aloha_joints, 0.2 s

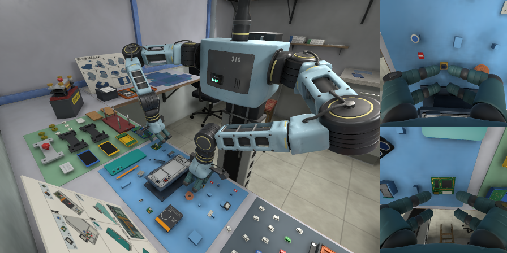R joints 91 58 -119 125 -99 70 -25, 327 -204 16, -14 0 -99, 6 -100 -1, 37, tips 19 -27 111, 19 26 111, -19 26 111, -19 -26 111. L joints 83 39 -111 114 -106 61 84, 383 85 2, 1 -14 -99, 99 10 0, 10, tips 19 13 109, 19 -13 109, -19 -13 109, -19 13 109. Torso joints 709. Base. Camera 725 354 506, -64 -57 -52, -67 74 0
[1.442, 0.681, -1.934, 1.988, -1.842, 1.070, 1.472, 0.09, 0.019, 0.013, 0.109, 0.019, -0.013, 0.109, -0.019, -0.013, 0.109, -0.019, 0.013, 0.109, 1.580, 1.008, -2.076, 2.182, -1.734, 1.216, -0.443, 0.33, 0.019, -0.027, 0.111, 0.019, 0.026, 0.111, -0.019, 0.026, 0.111, -0.019, -0.026, 0.111, 0.709, 0.000, 0.000, 0.000]

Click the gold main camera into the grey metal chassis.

[1.434, 0.680, -1.937, 1.981, -1.848, 1.063, 1.470, 0.09, 0.019, 0.013, 0.109, 0.019, -0.013, 0.109, -0.019, -0.013, 0.109, -0.019, 0.013, 0.109, 1.580, 1.008, -2.076, 2.182, -1.734, 1.216, -0.443, 0.33, 0.019, -0.027, 0.111, 0.019, 0.026, 0.111, -0.019, 0.026, 0.111, -0.019, -0.026, 0.111, 0.709, 0.000, 0.000, 0.000]
